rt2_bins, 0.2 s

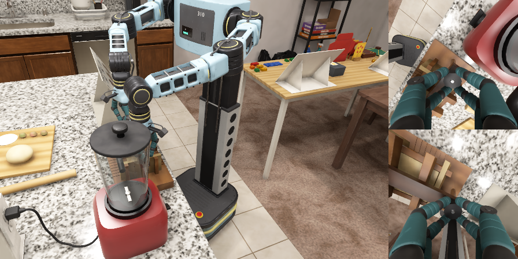R 530 42 162, -1 0 -100, 10 -100 0, 7, tips 19 -12 130, 19 11 130, -19 12 130, -19 -13 131. L 618 256 163, -1 0 -100, 97 25 -1, 12, tips 19 12 130, 19 -16 131, -19 -10 130, -19 9 129. Base. Camera 1022 826 729, -62 -55 -56, -69 73 5

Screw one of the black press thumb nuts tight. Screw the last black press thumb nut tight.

0 128 128 128 127 128 60 255 128 128 128 128 128 128 128 128 128 128 128 128 128 128 128 128 128 62 255 128 128 128 128 128 128 128 128 128 128 128 128 128 128 128
